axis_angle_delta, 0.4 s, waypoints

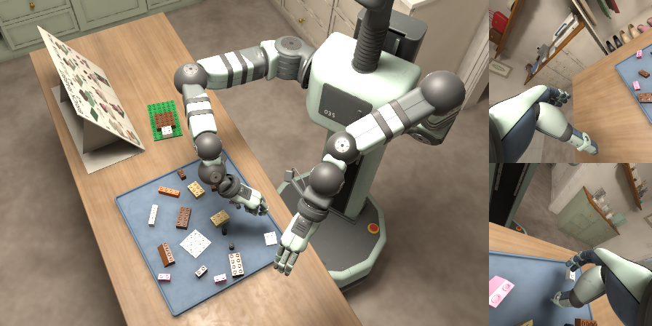R 440 -101 80, -1 1 -100, -37 93 1, 51, tips 13 7 104, 20 71 106, 5 71 105, -8 34 55. L 571 91 272, 0 0 -100, -100 0 0, 81, tips 13 10 103, 18 -89 104, 3 -89 105, -11 -90 102. Base. Camera 1022 268 1280, -48 -32 -82, -56 83 0

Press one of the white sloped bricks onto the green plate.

right position: 2.1 7.2 -1.5; rotation: -0.02 -0.04 1.00 24.3; gripper: 5.2; thumb: 0.0 0.0 0.0; index: 0.0 0.0 0.0; middle: 0.0 0.0 0.0; ring: 0.0 0.0 -0.1
left position: 0.0 0.2 0.0
